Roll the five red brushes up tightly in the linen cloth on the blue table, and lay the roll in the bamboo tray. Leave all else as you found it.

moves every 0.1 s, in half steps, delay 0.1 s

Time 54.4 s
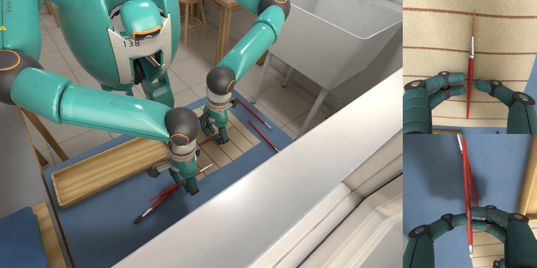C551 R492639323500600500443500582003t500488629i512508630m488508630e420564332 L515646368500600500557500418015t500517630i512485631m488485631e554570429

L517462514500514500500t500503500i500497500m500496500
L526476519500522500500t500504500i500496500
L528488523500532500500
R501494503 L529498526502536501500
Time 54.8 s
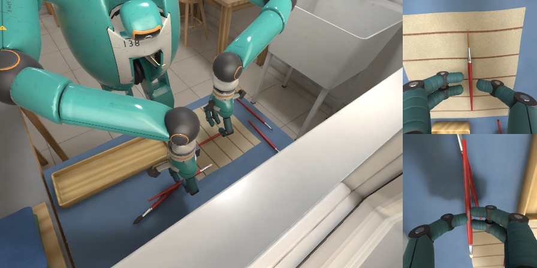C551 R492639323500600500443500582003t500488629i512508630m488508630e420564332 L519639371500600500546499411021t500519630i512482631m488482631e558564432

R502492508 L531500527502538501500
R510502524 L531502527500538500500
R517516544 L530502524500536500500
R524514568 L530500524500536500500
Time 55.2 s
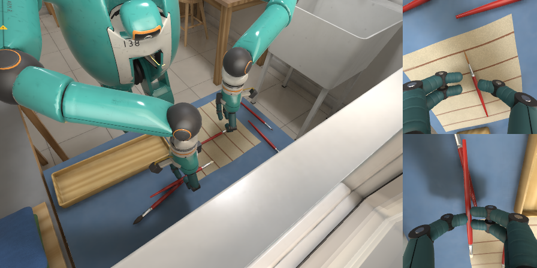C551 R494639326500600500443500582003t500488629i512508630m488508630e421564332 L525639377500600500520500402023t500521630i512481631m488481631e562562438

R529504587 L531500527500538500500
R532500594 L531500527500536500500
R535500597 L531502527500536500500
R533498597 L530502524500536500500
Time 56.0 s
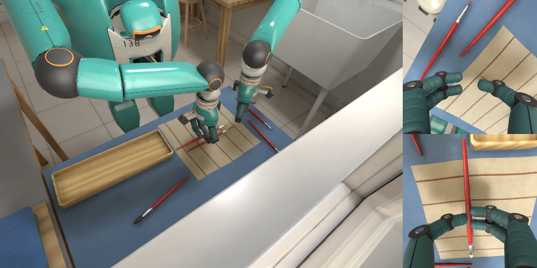C551 R507641366500600500443500582003t500488629i512508630m488508630e437567341 L539639388500600500465500406023t500521630i512481631m488481631e568558452

R515512550 L529500526500536500500
R509508525 L532500525500538500500e509482528
R503504506 L530502524500536500500
L530500524500536500500
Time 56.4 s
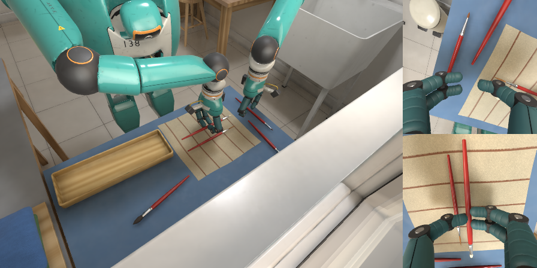C551 R510643375500600500443500582003t500488629i512508630m488508630e443570346 L546639393500600500441500419023t500521630i512481631m488481631e570555458

L530500524500536500500
L528500523500534500500
L523502520500528500500
L514500512500516500500
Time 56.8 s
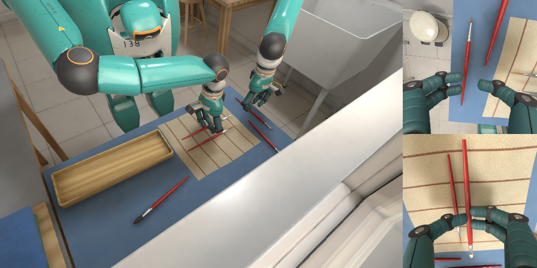C551 R510643375500600500443500582003t500488629i512508630m488508630e443570346 L552639398500600500422500437023t500521630i512481631m488481631e571553464

hold
L500500500
hold
R501500498498498499500 L500504500
R508502491 L502518497
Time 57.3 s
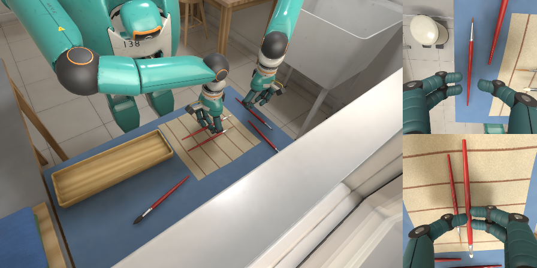C551 R510643375500600500443500582003t500488629i512508630m488508630e443570346 L553639399500600500419500441023t500521630i512481631m488481631e572552466

R513506480 L503532495
R513512482 L503536495501502498500
R509516489 L501532498
R503518495 L500528500500500500500
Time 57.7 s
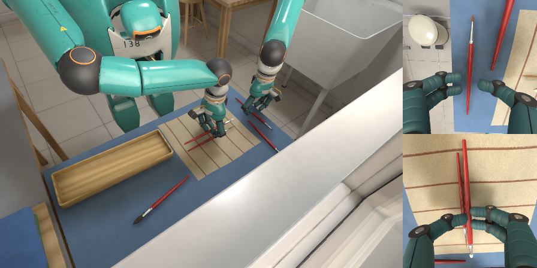C551 R513645372500600500442500581003t500488629i512508630m488508630e444570346 L553646398500600500419500441023t500521630i512481631m488481631e571555464

R501516498 L500526500
R500512500 L500516500
hold
hold
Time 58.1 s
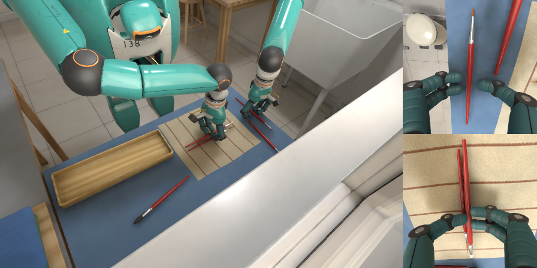C551 R513647371500600500442500581003t500488629i512508630m488508630e444572347 L553650398500600500419500441023t500521630i512481631m488481631e571558463

Rt500502499 Lt500495500i500504500m500504500
Rt500501500i500499500m500499500 Lt500494500i500505500m500505500
Rt500499500i500501500m500501500 Li500505500m500505500
Rt500498500i500502500m500502500 Lt500496500i500505500m500505500
Rt500496500i500504500m500504500 Li500505500m500505500
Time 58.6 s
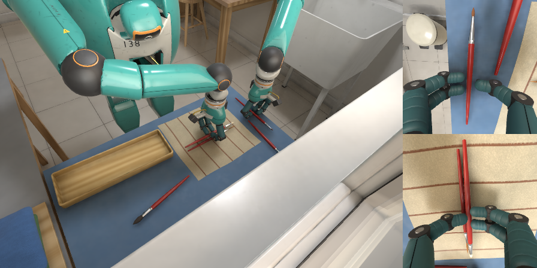C551 R513648371500600500442500581004t500488629i512509630m488509630e444572347 L553650398500600500419500441014t500516630i512485631m488485631e571558463

Ri500506500m500506500 Lt500497500i500505500m500505500
Lt500497500i500505500m500505500
Lt500496500i500505500m500505500
Lt500501500i500501500m500501500
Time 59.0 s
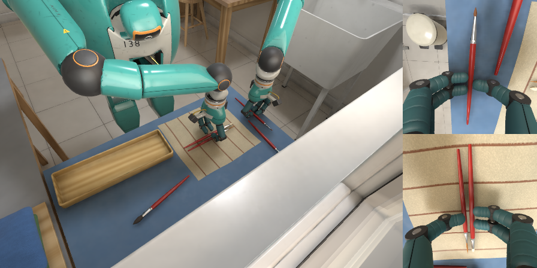C551 R513647371500600500442500581012t500484629i512514630m488514630e444572347 L553650398500600500419500441006t500513630i512490631m488490631e571558463

Lt500499498i500501499m500501499
Lt500497497i500502498m500502498
hold
Li500502499m500503499
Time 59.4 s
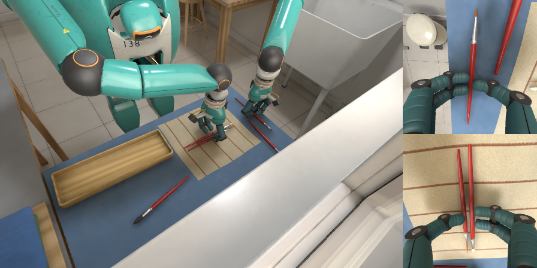C551 R513648371500600500442500581014t500484629i512515630m488515630e444572347 L553650398500600500419500441004t500512629i512491631m488491631e571558463

hold
R500496500
R499478497 Li500502499
R496460491t500496500i500504500m500504500
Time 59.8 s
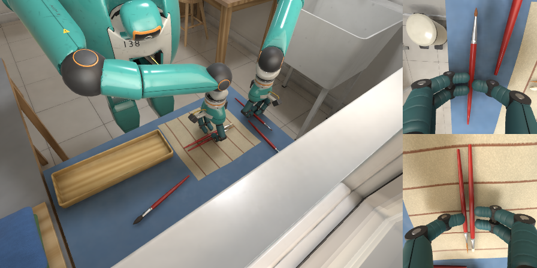C551 R513647371500600500442500581014t500484629i512515630m488515630e444572347 L553650398500600500419500441003t500512629i512492630m488492630e571558463

R482460467500496500500
R466474442500494500500m500504500
R455488424502492501500
R449496416502490501500
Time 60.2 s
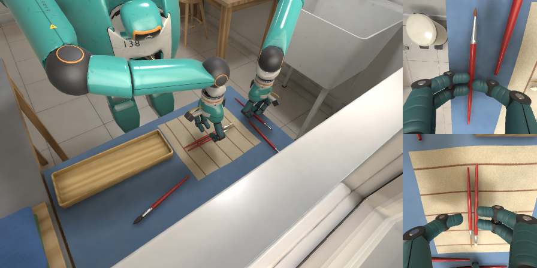C551 R509640364501600499440501580021t500480629i512518630m488518630e439567342 L553650398500600500419500441003t500512629i512492630m488492630e571558463

R447500411500490500500 L498492499500498500500
R449500412500490500500 L498480499500494500500
R449500412500490500500 L497472496500482500500
R448502413500490500500 L493472496500470500500
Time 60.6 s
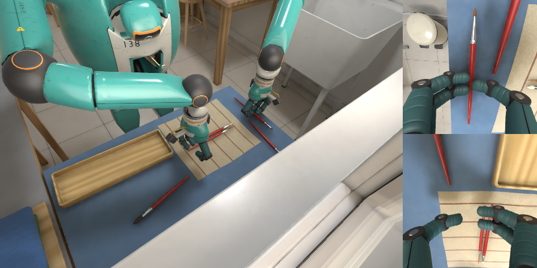C551 R498639346500600500434500575022t500480629i512519630m488519630e426565334 L553648398500600500420500439003t500512629i512492630m488492630e571557463

R447502411497490501500 L488472493500464500500
R450500413498490499500 L486472492500462500500
R453500421500492500500 L476476489500462500500e498488487
R457500430500494500500 L468482487500464500500
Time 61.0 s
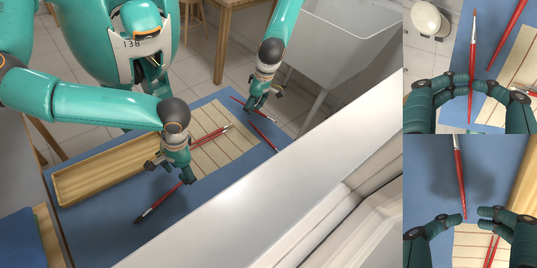C551 R487640327501600499429501570022t500480629i512519630m488519630e414563329 L551642397500600500438500422003t500512629i512492630m488492630e571555463

R469500448500494500500 L461490480500464500500
R480502466 L456498480500462500500
R493500484 L454500479500462500500
L454500479500462500500
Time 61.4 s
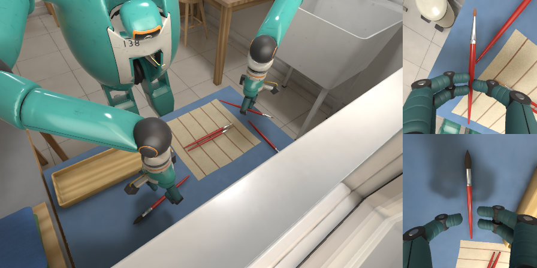C551 R480640315500600500426500567022t500480629i512519630m488519630e408563328 L543639393500600500462500408003t500512629i512492630m488492630e570555458

L453500478500462500500
L454500479500462500500
L453498478500462500500
L453498478500462500500
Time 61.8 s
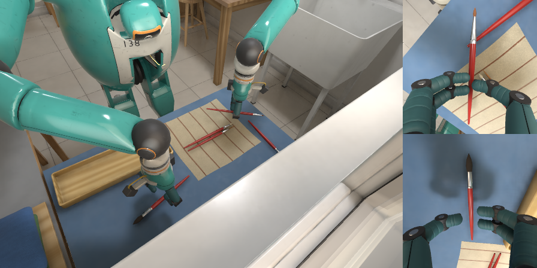C551 R480640314500600500426500567022t500480629i512519630m488519630e408562328 L533639389500600500489500401003t500512629i512492630m488492630e568559451

L455500477500462500500
L457500478500462500500e484508463
L454500479500462500500
L454500479500462500500
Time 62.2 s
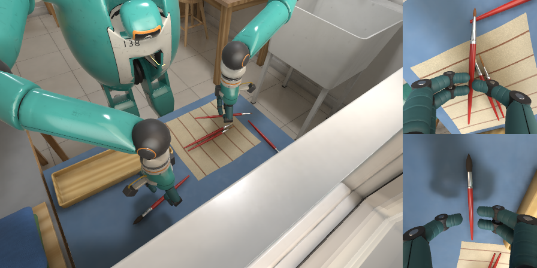C551 R480640314500600500426501567022t500480629i512519630m488519630e408562328 L523639384500600500518500402003t500512629i512492630m488492630e565562443

L454504479500464500500
L456506480500464500500
L458510481500464500500
L463512484498468499500
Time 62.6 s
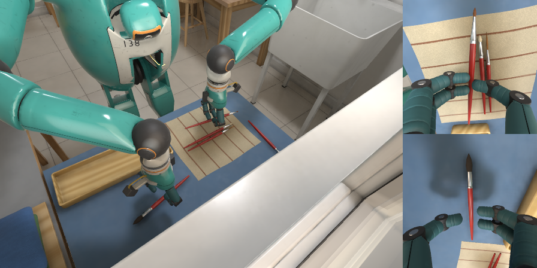C551 R480640314500600500426500567022t500480629i512519630m488519630e408562328 L513640380500600501544501410003t500512629i512492630m488492630e560565435

L478508490498480499500
L493502496499494502500
L500500500t500498500i500503499m500503498
hold
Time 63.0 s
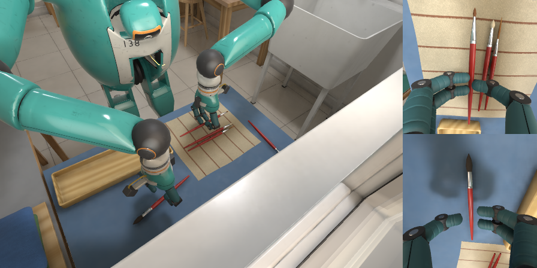C551 R480640314500600500426501567022t500480629i512519630m488519630e408562328 L508641377500600500558500418003t500512629i512492630m488492630e557568432

R500504500 L501500498
R499520502 L509504489
R501536503499502502500 L513508480500502500500
R501540503 L513512482
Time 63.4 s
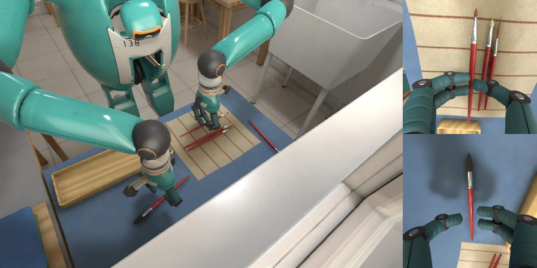C551 R480641315500600500426501567022t500480629i512519630m488519630e408563328 L509642376500600500557500418002t500512630i512492630m488493630e557568432

R502532501500500500500 L508514491
R500530500 L502518497
R500528500 L501518498
R500518500 L500512500
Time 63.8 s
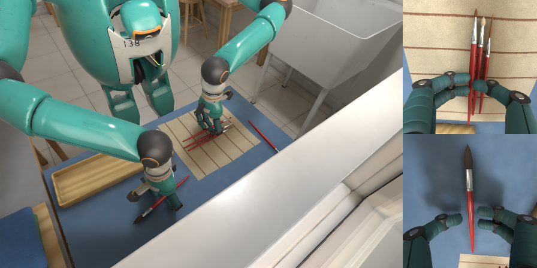C551 R480649315500600500426500568022t500480629i512519630m488519630e410567330 L511645374500600500557500418002t500512630i512492630m488493630e556569431

hold
hold
Rt500505500i500496500m500496500 Li500502499m500502499
Rt500506500m500495500 Lt500499500i500501500m500501500
Ri500496500 Lt500501500i500499500m500499500
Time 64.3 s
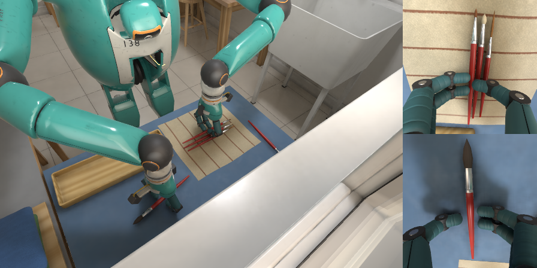C551 R480651315500600500426500568021t500481629i512518630m488519630e411569330 L511646374500600500557500418002t500512630i512492630m488493630e556570431

Rt500503500i500496500m500495500 Lt500502500i500498500m500498500
Rt500502500i500496500m500495500 Lt500504500i500496500m500496500
Rt500502500i500496500m500495500 Lt500505500i500493500m500493500
Rt500503500i500495500m500495500 Lt500503500
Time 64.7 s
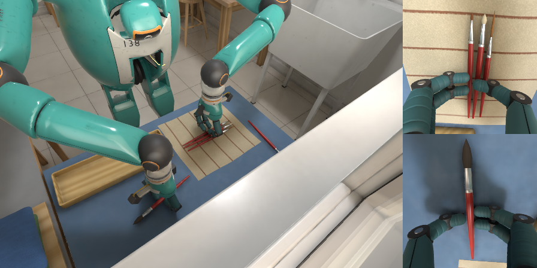C551 R480651315500600500426500568010t500486629i512513630m488513630e411569330 L511646374500600500557500418006t500514630i512491630m488491630e556570431

Rt500499500i500500501m500499500
Rt500501498i500500499m500499499
Rt500502498i500499499 Lm500499500
hold
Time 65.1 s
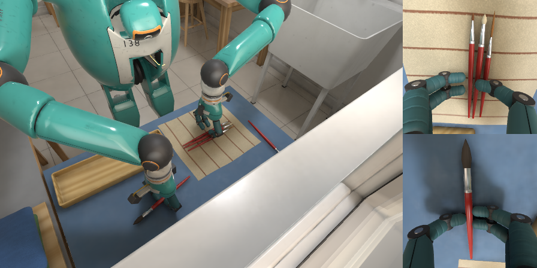C551 R480651315500600500426500568008t500486630i512512631m488511631e411569330 L511646374500600500557500418015t500517630i512485630m488485630e556570431

Rt500503499i500497499m500498499
hold
hold
Rm500497499 L501496498
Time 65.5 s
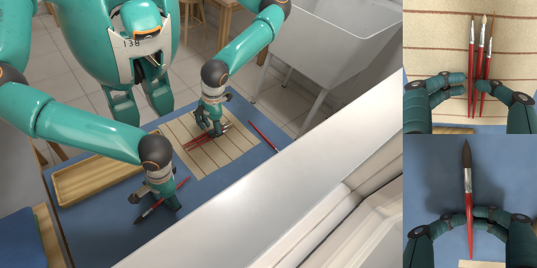C551 R480651315500600500426500568007t500487629i512511630m488511630e411569330 L511646374500600500557500418015t500517630i512485630m488485630e556570431

L503478499
L508460498501502498500t500504499i500496500m500496500
L518462496500514500500
L531476494500526500500t500503500
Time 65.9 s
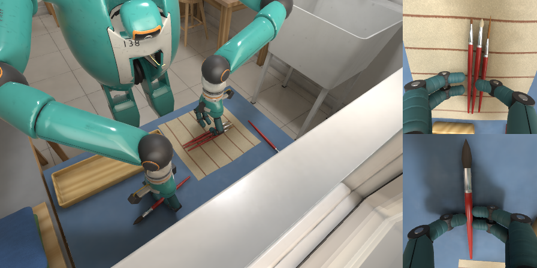C551 R480651315500600500426500568007t500487629i512511630m488510630e411569330 L511643374500600500556500417015t500517630i512485630m488485630e557568431

L540490495500532500500i500498500
R502498501 L540496495500534500500
R502490501 L540500495500536500500
R501480503 L541500493500538500500
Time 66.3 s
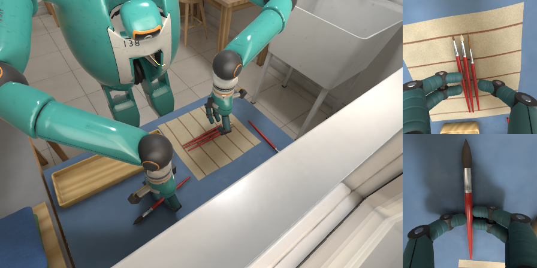C551 R480651315500600500426500568006t500487629i512511630m488510630e411569330 L519639373500600500537500407023t500521630i512481631m488481630e559564434

R503468506500504500500i500498499 L541500493500538500500
R507458516500506500500t500503499 L540500495500538500500
R515462538500506500500 L540502495501536498500
R524470559502506501500 L540502495501536498500
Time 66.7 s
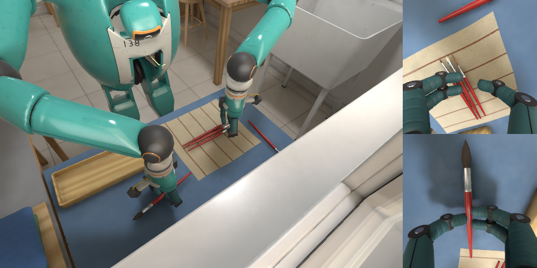C551 R481645317500600499428500569005t500488629i512510630m488510630e410565329 L528639371500600500509500400023t500521630i512481631m488481630e561562436

R532484578502508501500 L540500495500536500500
R536494591500508500500 L541500493500538500500
R537500597499508502500 L541500493500538500500
R538500595500508500500 L540500495500536500500
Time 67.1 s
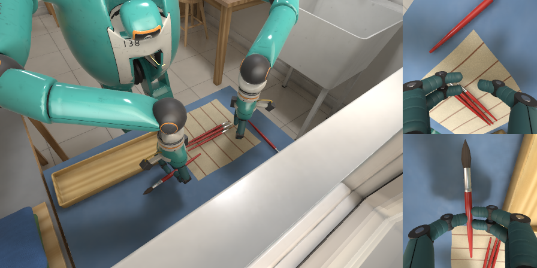C551 R487641333500600500432500573005t500488629i512510630m488510630e414564330 L536639370500600500482500402023t500521630i512481631m488481630e562561437

R540500596502506501500 L540500495500536500500
R538500595502506501500 L540500495500538500500
R538500595500508500500 L540500495500538500500
R539500598500508500500 L541502493500538500500
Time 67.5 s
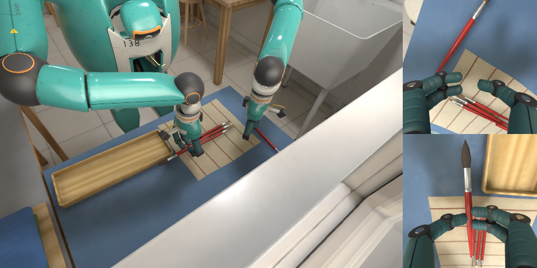C551 R495640353500600500436500577005t500488629i512510630m488510630e425567334 L545639369500600500455501411023t500521630i512481631m488481630e562560438

R537502594500508500500 L541502493500536500500
R537506590500508500500 L541500493500536500500
R529512571 L540500495500536500500
R520514550500504500500 L538500494500538500500
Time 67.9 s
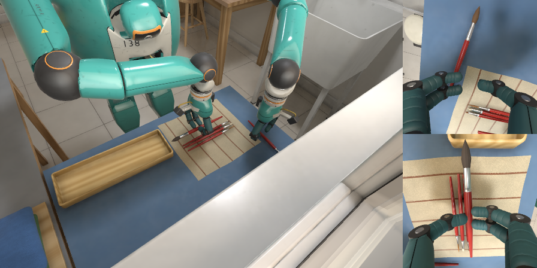C551 R503641373500600500441500581005t500488629i512510630m488510630e437569342 L554639367500600501433500426023t500521630i512481631m488481630e563560438

R509510525 L535500495500534500500
L530500496500528500500
R500500500 L518500496500516500500
hold
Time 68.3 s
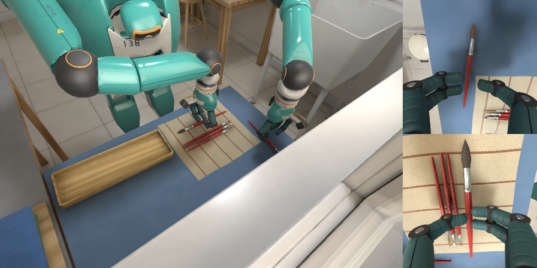C551 R506643380499600499442500582005t500488629i512510630m488510630e442571345 L561639366500600500416500445023t500521630i512481631m488481630e562560438

hold
hold
R510500487 L501520498498502499500
R520500472 L502536497498504499500
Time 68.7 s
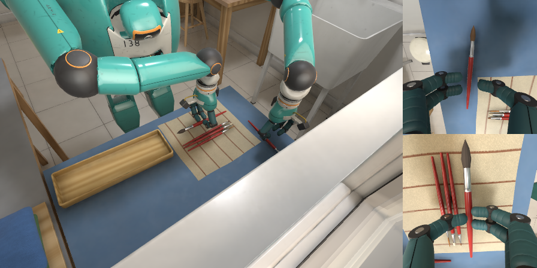C551 R506643380500600500442500582005t500488629i512510630m488510630e442571345 L562639366500600500415500447023t500521630i512481631m488481630e562560438

R525500464 L499540497
R525500464501498498500 L499532497
R521506471 L500530500
R513514480 L500528500t500495500i500504500m500504500
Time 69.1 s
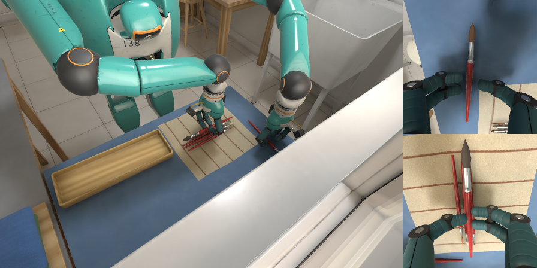C551 R511643373500600500442500581005t500488629i512510630m488510630e443570346 L562647365500600500414500448023t500521630i512481631m488481630e561564436

R507520488 L500516500t500494500i500505500m500505500
R503520495t500502499 Li500505500
R502512501t500501500i500499500m500499500 Lt500496500i500505500m500505500
R502504501t500499500i500501500m500501500 Li500505500m500505500
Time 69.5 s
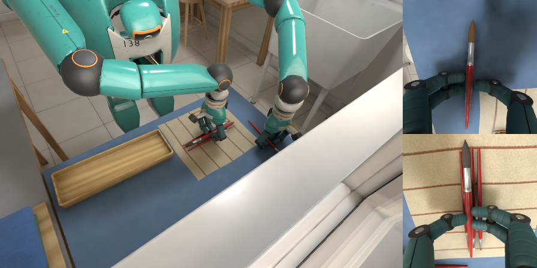C551 R513647370500600500442500581005t500488629i512510630m488510630e444572347 L562650365500600500414500448013t500515630i512485631m488485630e560566436

Rt500498500i500502500m500502500 Lt500497500i500505500m500505500
Rt500496500i500504500m500504500 Lt500497500i500505500m500505500
Ri500504500m500505500 Lt500501500i500501500m500501500
L500502500t500499499i500501499m500501499
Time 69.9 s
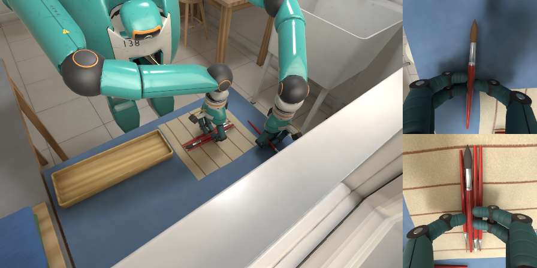C551 R513647370500600500442500581010t500485629i512513630m488512630e444572348 L562650365500600500414500448007t500514630i512490631m488490631e560566436

Lt500498497i500502498m500502498
Lt500497498
Lt500497499
hold
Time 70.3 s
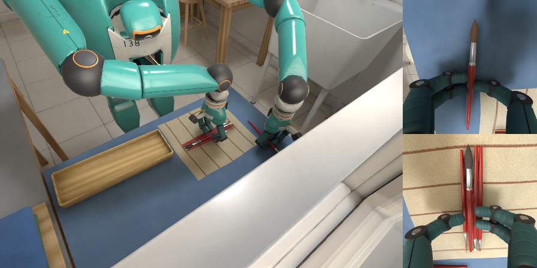C551 R513647371500600500442500581014t500484629i512515630m488515630e444572348 L562650365500600500414500448007t500514629i512490630m488490630e560566436

hold
R498496499
R497478498
R495462493
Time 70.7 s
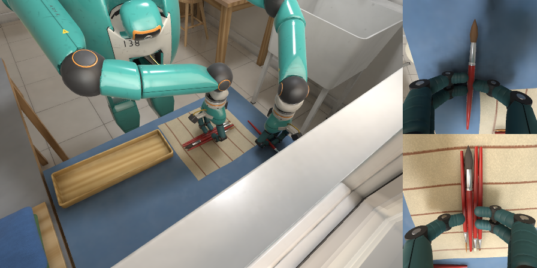C551 R513647370500600500442500581014t500484629i512515630m488515630e443572347 L562650365500600500414500448006t500513629i512490630m488490630e560566436

R480460470
R463468447 L500500500
R450480430 L500492500
R443488422 L497482501500496500500
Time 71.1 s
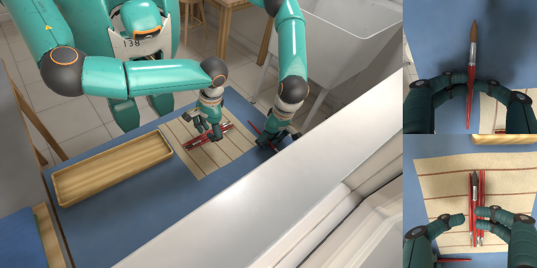C551 R507639363500600500442500581014t500484629i512515630m488515630e438568342 L562650365500600500414500448006t500513629i512490630m488490630e560566436

R441492421 L496472500500484500500i500502500m500502500
R441492421 L492470502500470500500t500498499i500502500m500502500
R440492418 L489470503500464500500
R440490418500502500500 L485472506500464500500t500497499i500503499m500503499
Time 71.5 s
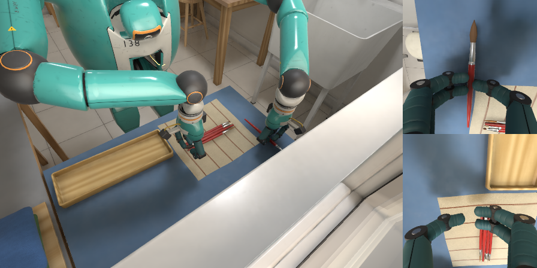C551 R494637345500600500442500581014t500484629i512515630m488515630e424565333 L561644366500600500423500436005t500513629i512490630m488491630e561564437

R447490427 L475478507500464500500
R452492434 L466484511500464500500
R464496450 L459490516500464500500
R476498468 L453496517500462500500e505490507
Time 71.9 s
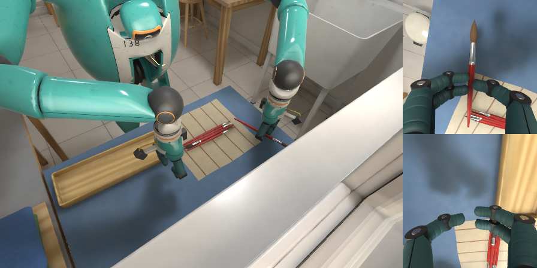C551 R483635330500600500442500582014t500484629i512515630m488515630e411562329 L555640368501600500443500418005t500513630i512491631m488491630e563561439

R490498485 L450500515500462500500
L451498514500464500500
L451500518501464503500
R500500500 L451500518499462502500
